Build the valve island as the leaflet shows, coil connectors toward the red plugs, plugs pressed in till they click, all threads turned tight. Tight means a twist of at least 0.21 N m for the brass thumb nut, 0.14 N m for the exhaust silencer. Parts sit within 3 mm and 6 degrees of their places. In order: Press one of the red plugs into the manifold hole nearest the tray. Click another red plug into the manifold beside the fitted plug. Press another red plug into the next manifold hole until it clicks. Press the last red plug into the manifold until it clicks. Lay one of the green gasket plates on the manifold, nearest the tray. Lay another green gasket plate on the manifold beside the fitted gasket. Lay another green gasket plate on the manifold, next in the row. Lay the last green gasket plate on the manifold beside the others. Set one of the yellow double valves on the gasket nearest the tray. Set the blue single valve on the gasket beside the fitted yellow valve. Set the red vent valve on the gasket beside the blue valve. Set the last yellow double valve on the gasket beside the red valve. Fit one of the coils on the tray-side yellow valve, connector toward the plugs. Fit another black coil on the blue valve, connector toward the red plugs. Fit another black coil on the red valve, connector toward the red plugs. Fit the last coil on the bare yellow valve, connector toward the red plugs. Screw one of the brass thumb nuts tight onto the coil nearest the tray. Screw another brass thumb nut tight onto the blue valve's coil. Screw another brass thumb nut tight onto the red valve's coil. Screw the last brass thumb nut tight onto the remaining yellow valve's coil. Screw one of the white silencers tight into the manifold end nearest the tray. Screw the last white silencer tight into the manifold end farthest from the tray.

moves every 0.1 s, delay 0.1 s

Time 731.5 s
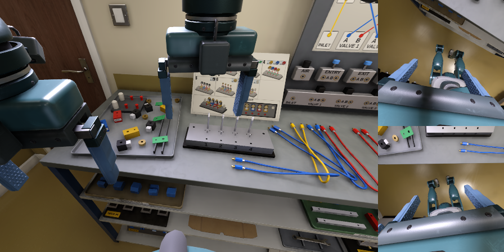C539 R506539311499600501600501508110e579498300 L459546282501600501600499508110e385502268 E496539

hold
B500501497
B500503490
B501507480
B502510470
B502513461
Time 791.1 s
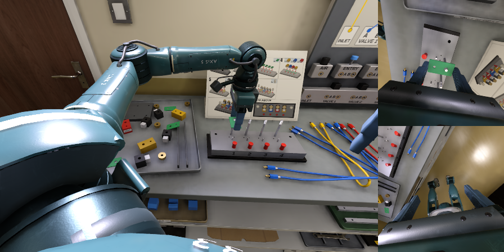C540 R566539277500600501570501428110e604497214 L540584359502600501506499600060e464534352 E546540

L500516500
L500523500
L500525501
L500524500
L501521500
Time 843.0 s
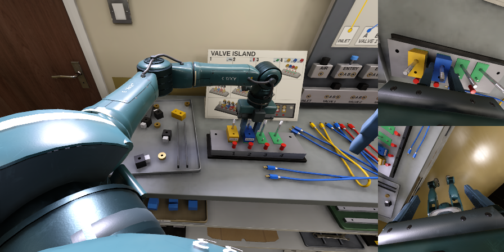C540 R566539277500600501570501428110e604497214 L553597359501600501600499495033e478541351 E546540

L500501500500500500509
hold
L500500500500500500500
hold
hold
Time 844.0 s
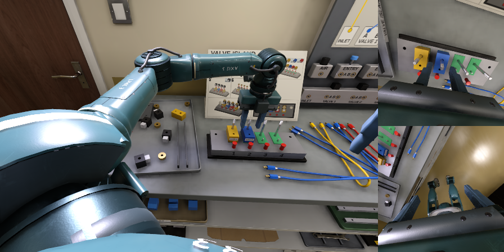C540 R566539277500600501570501428110e604497214 L553586359502600501600498495042e477538351 E546540

L489474502500499500506
L475484505500497500500
L462492507500496500500
L454501509500495500500
L451507509500494500500
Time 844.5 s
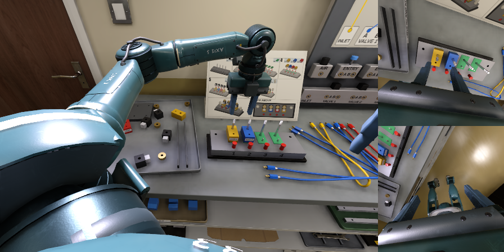C540 R566539277500600501570501428110e604497214 L540575361502600501600498499048e468533352 E546540

L449509509499494501500
L448509510499494501500
L449509510500494500500
L449510510500494500500
L449510510500494501500
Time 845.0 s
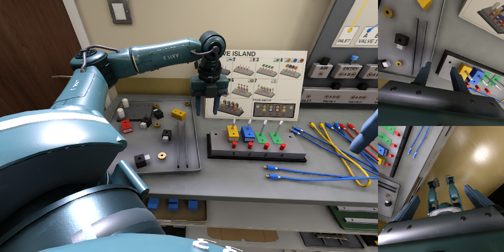C540 R566539277500600501570501428110e605497214 L513580367502600501599497511048e441537349 E546540

L449510510500494501500
L449509510500494500500
L449509509499494500500
L449509510499494500500
L449509510500494501500
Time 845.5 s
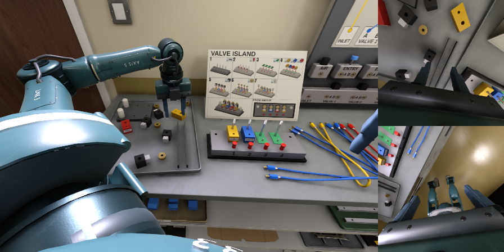C540 R566539277500600501570501428110e605497214 L485586372502600501597497522048e419539339 E546540

L449509510500494501500
L449509510500494500500e474502475
Re500501500 L449510510500494500500e477504475
L449510509500494500500e481503477
L451509509500494501500e484501478
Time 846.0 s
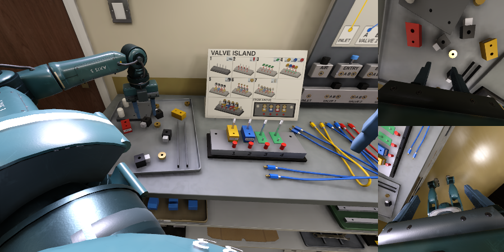C540 R566538277500600501570501428110e604497214 L457591378502600501594497533048e404540325 E546540

L452511509500495501500e488502482
L459512508500496500500
L467513507500496500500
L480515504
L493514502
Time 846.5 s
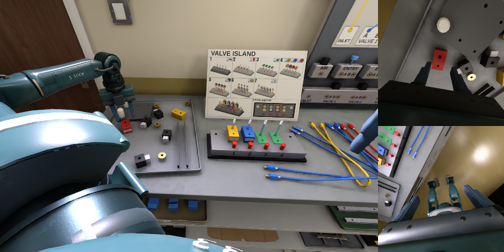C540 R566539277500600501570501428110e605497214 L435598382502600501591498541048e397541316 E546540

L499509500
hold
hold
hold
L500507501500499500500
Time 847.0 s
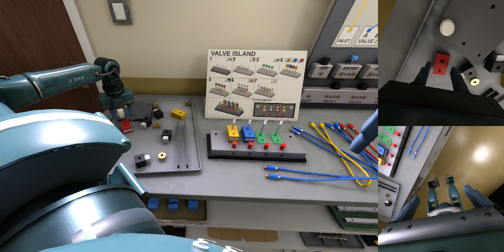C540 R566539277500600501570501428110e605497214 L434601382502600501591498541048e397540316 E546540

L500515501
L500517500500499501500
L500514500
L500508500
hold
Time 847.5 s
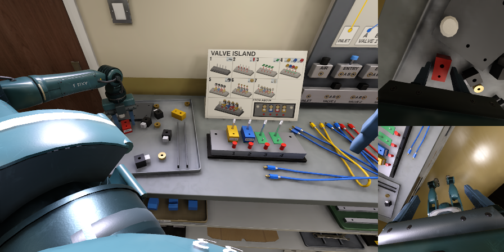C540 R566539277500600501570501428110e604497214 L434608382501600501591499542048e397540317 E546540

hold
L500500500500500500460
L500500500500500500460
L500500500500500500460
L500500500500500500463
hold
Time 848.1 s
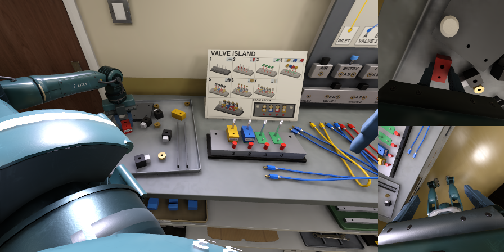C540 R566539277500600501570501428110e605497214 L434608382501600501591499542034e398540317 E546540

hold
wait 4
L500488500
L501476499
L507471498500501500500e500502498
L514471497500502500500e501503502
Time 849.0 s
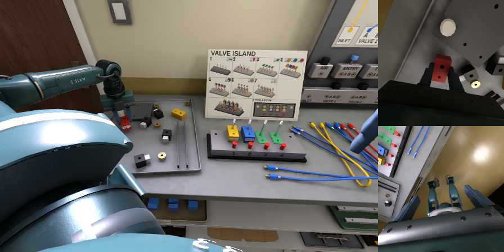C540 R566539277500600501570501428110e605497214 L434601382501600501591499542033e397540316 E546540

L529474496500503500500e506501510
L542479493500504500500e510500515
L550484492500505500500
L552488491500505500500
L552490491500505500500
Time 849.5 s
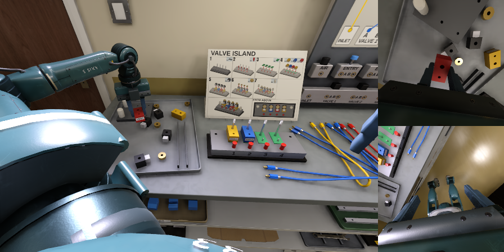C540 R566539277500600501570501428110e604497214 L454589379501600502593499536033e401540322 E546540

L553490491500506500500
L553490491500506499500
L553490490499506499500
L552489491500505500500
L552489491500505500500
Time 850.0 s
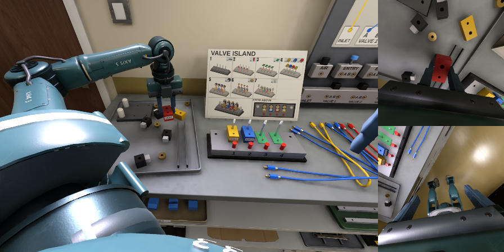C540 R566539277500600501570501428110e604497214 L483584373501600501597499525033e415539336 E546540

L553490491500506500500e539493522
L553490491500506499500
L553489491500505499500
L552490491500505500500
L552490491500506500500
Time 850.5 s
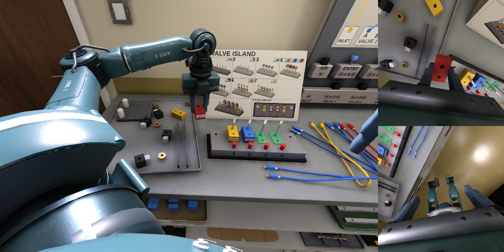C540 R566539277500600501570501428110e605497214 L512578368501600501599499516033e437536348 E546540

L552489491500506499500
L553489490500505499500
L553490490501505500500
L553490491501506500500e551489498
L552490491500506499500
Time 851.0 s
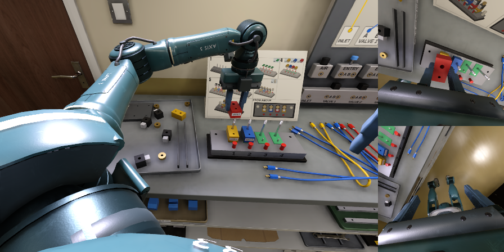C540 R566539277500600501570501428110e604497214 L540573363501600501600499505033e464533352 E546540

L551492491500505499500
L547496492500505500500
L537501494501504500500
L526508496501503499500
L513515499
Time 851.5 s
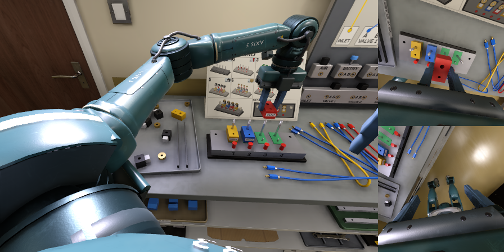C540 R566539277500600501570501428110e604497214 L564571359501600501600499496033e489530347 E546540

L504518500
L500512500
hold
hold
hold
L500504499499500501500
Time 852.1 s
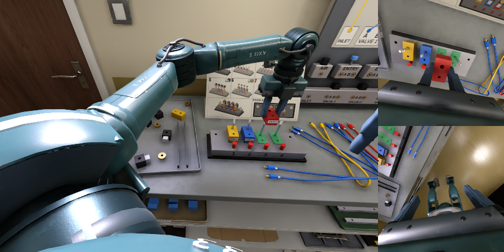C540 R566539277500600501570501428110e605497214 L567576359502600501600499495033e492532346 E546540

L499508499
L500509499
L500508500
L500505500
hold
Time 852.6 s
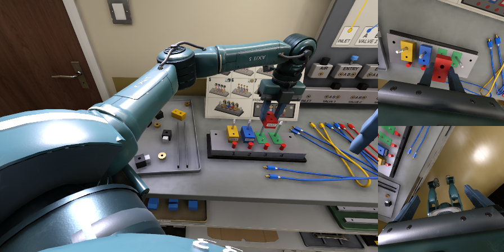C540 R566539277500600501570501428110e605497214 L567580358501600501600499495033e492534346 E546540

hold
L500511499
L500523500
L500530500
L500530500
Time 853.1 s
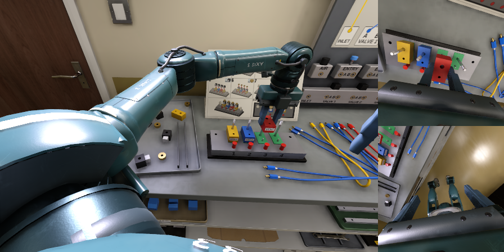C540 R566539277500600501570501428110e605497214 L567585358500600501600500496033e492537347 E546540

L499525500
L499518500
L500509500
L500503499500500500510
L500501500500500500509
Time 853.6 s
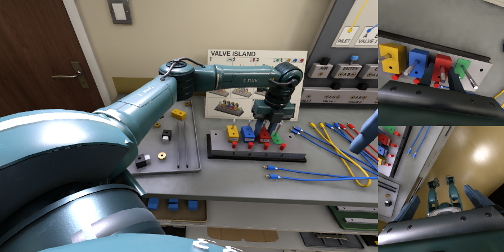C540 R566539277500600501570501428110e605497214 L567597358501600501600499496033e492542347 E546540

hold
hold
hold
hold
L500488500
L500475500
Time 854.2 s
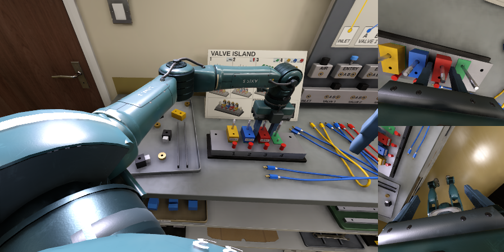C540 R566539277500600501570501428110e605497214 L567597358501600501600499496042e492542347 E546540

L500462500
L500456500
L500457500
L497465501499499500500
L488477507499496500500
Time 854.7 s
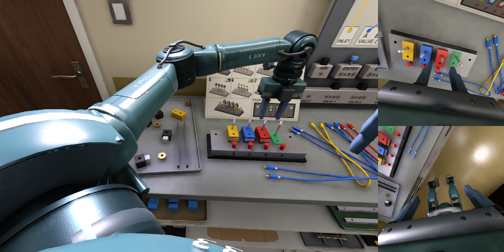C540 R566539277500600501570501428110e605497214 L566576358501600501600499496042e492533347 E546540

L479487513500492500506
L468498519500488500500
L460507523500485500500
L456512525500484500500
L456514525500484501500
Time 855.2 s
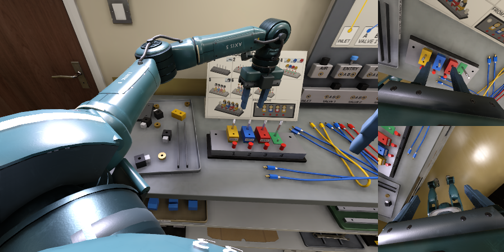C540 R566539277500600501570501428110e605498214 L551573367501600500599499516048e480532350 E546540

L456515524500484501500
L456515524500484500500e462503502
L456515525500484500500e464503500
L456514525500484500500
L456515525500484500500
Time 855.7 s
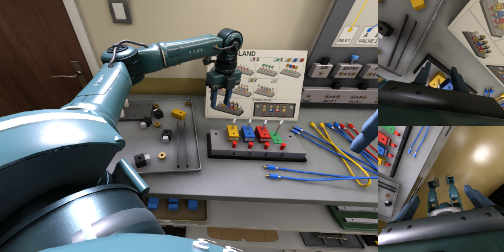C540 R566538277500600501570501428110e605497214 L527581381501600500589499545048e459535352 E546540

L456515525500483500500
L456515525500483501500
L457514525500484501500
L458515524500485500500
L460516522500485500500
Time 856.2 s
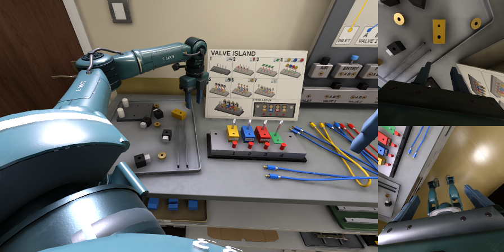C540 R566538277500600501570501428110e604497214 L503589395501600500571499570048e443538350 E546540

L465516520500487500500
L471517516500490501500
L483516510501494500500
L493515504501497500500
L499509501
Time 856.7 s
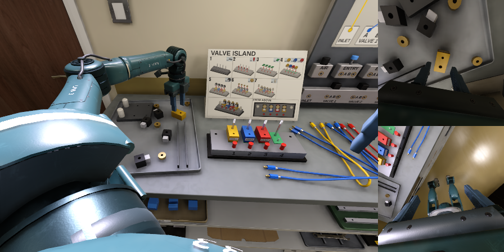C540 R566538277500600501570501428110e605497214 L488598403501600501557499582048e436541348 E546540

hold
hold
hold
L501507500
L502515499
L501518499
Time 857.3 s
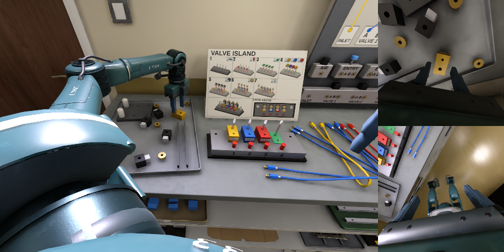C540 R566538277500600501570501428110e604497214 L488601403501600501556499583048e436542348 E546540

L500515500
L500509500
hold
hold
L500500500500500500460
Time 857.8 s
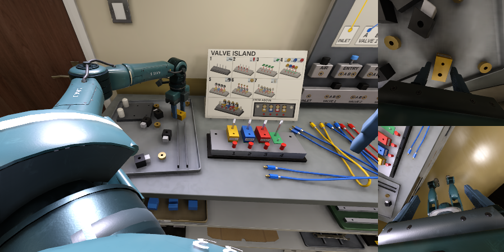C540 R566538277500600501570501428110e604497214 L489607403501600501556499583048e437544348 E546540

L500500500500500500460
L500500500500500500460
L500500500500500500466
hold
hold
L501489500
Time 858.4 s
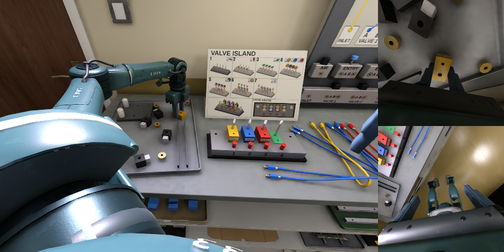C540 R566538277500600501570501428110e604497214 L489607403501600501556499583033e437544348 E546540

L503477498500498500500
L514470493500491500500
L525469488500484500500e508489504
L536472483500477500500
L543476479500472500500
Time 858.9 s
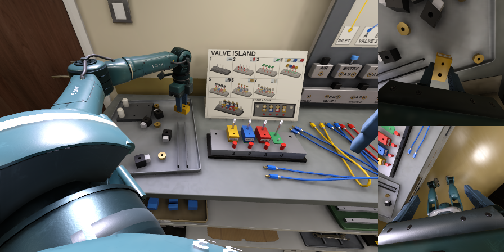C540 R566538277500600501570501428110e605497214 L494596400501600501545499589033e438541348 E546540

L546480477500470500500
L546482477500469500500
L546482477500469500500
L546482477500469500500
L546482477500469500500
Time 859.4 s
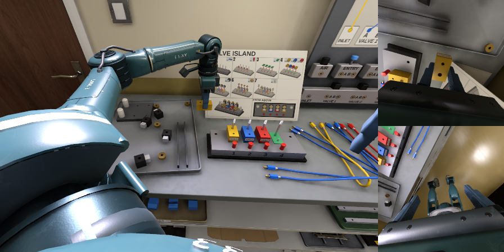C540 R566539277500600501570501428110e604497214 L518584388501600501491499600033e452537352 E546540

L546482477500469499500e536488501
L546482477500470499500
L546481477500470500500
L546482477500469500500
L546482477500469500500
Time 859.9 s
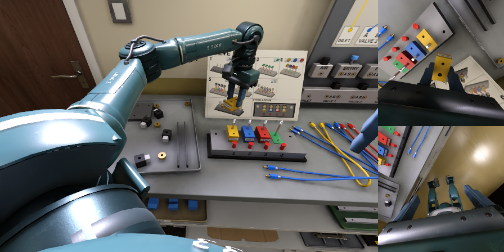C540 R566538277500600501570501428110e604497214 L544574375501600500439500579033e472532351 E546540

L546482477500469500500
L546482477501469500500
L545484477501470500500
L543487479500472500500
L535494483500477499500
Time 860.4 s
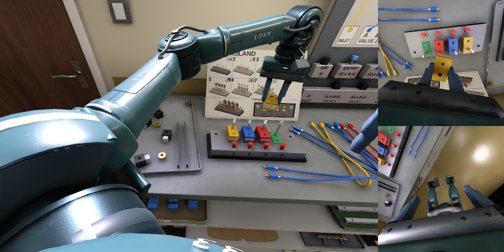C540 R566538277500600501570501428110e604497214 L568565363501600501405500532033e497526343 E546540

L525504487501483499500
L513515494500491500500
L505523498500497500500
L501526500
L499524500
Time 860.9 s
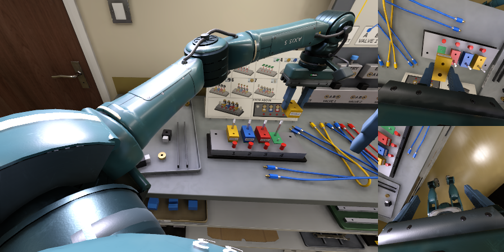C540 R566538277500600501570501428110e604497214 L580567357501600501400501506033e508528337 E546540

L499514501
hold
hold
hold
hold
L500503500500499500500
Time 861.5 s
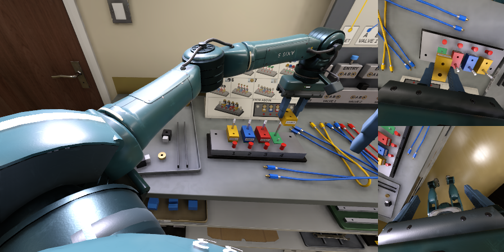C540 R566539277500600501570501428110e604497214 L580576357501600501400501506033e507531338 E546540

L501507501
L500510501
L500509500
L500506500
hold
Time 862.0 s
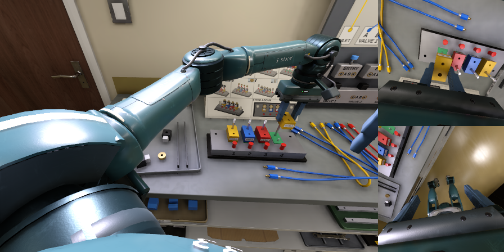C540 R566539277500600501570501428110e604497214 L580580357501600501400501505033e507533338 E546540

hold
hold
L500511500
L500523500
L500530500
L500529500
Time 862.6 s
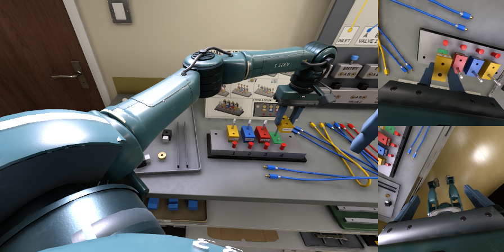C540 R566538277500600501570501428110e604497214 L580585357501600501400501505033e507535339 E546540

L500525500
L500518500
L500509500
L500503500500500500510
L500501500499500500509
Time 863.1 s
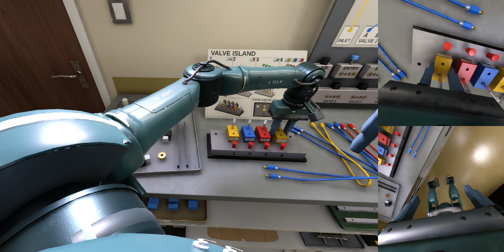C540 R566539277500600501570501428110e604497214 L580596358501600501400501505033e507541339 E546540

hold
hold
hold
hold
L500488500
L500474500
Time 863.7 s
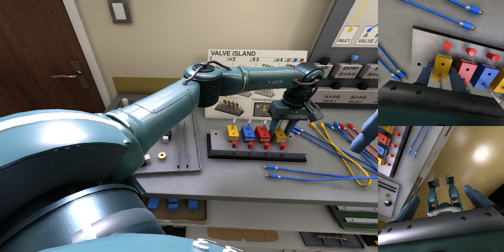C540 R566539277500600501570501428110e604497214 L580597358501600500400501505042e507541339 E546540

L500460500
L499455500
L497460501500499500500
L492470503500498500504
L479481509500496500500
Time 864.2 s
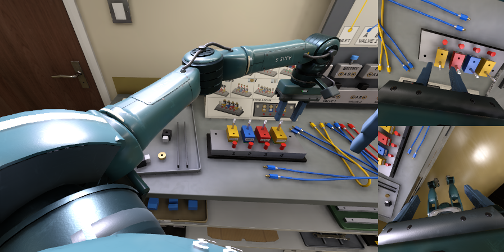C540 R566539277500600501570501428110e604497214 L580577358501600500400501505042e507532339 E546540

L465490514500494500500
L455499518500493500500
L451506519500492500500
L450509519500491500500
L450510519500491501500
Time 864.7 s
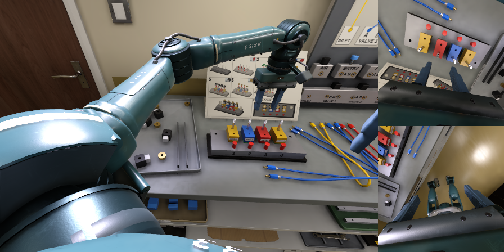C540 R566538277500600501570501428110e605497214 L561573365502600501400502493046e487531348 E546540

L450509520499491501500
L450509520499491500500
L450509519500491500500
L450510519500491501500e457503499
L450510519500491501500e460503497
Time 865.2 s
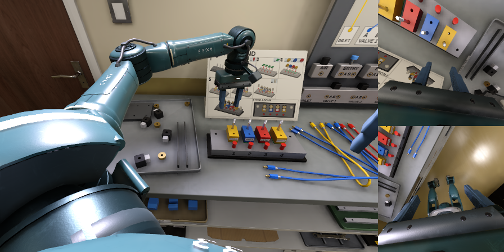C540 R566539277500600501570501428110e605497214 L533578376502600501403502476046e461534352 E546540

L450509520500491500500e461505495
L450509520500492500500e463505493
L450509519500492500500e465504491
L450509519500491501500e468503490
L450509519500491501500
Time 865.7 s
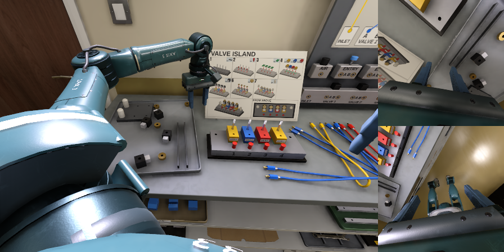C540 R566539277500600501570501428110e605497214 L506584387502600501408502461046e440537349 E546540

L451509519500491500500
L451510520500491500500
L451510519500491500500
L454511518500492500500
L460513515500493500500
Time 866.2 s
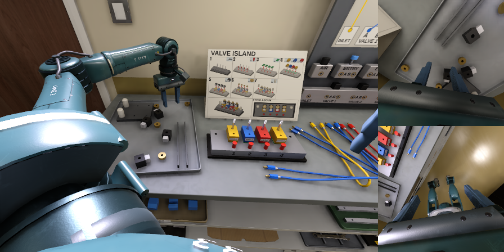C540 R566539277500600501570501428110e604497214 L479589397502600501416502446046e426539343 E546540

L469516512500495501500
L482518507500497501500
L494517502
L499510501
hold
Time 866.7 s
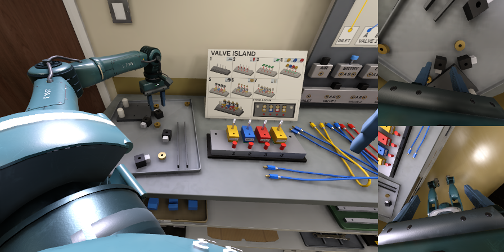C540 R566539277500600501570501428110e605497214 L465598403501600501421501439046e422540340 E546540

hold
hold
L499506503500500499495
L498513505501500499500
L498518503
L500518501
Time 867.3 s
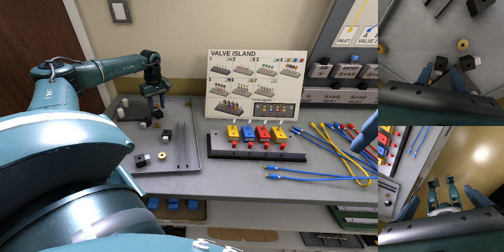C540 R566539277500600501570501428110e604497214 L465601404502600501421502439041e422541341 E546540

L500511500
L500504500
hold
L500500500500500500460
hold
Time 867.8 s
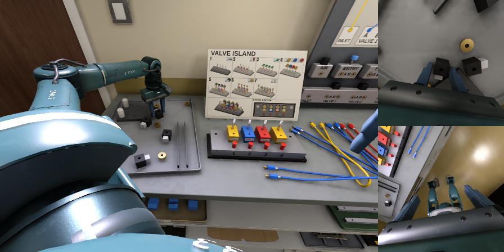C540 R566539277500600501570501428110e604497214 L465606404502600502421502439041e422542341 E546540

hold
hold
hold
hold
L502488499500502500500
L505477498500507500500
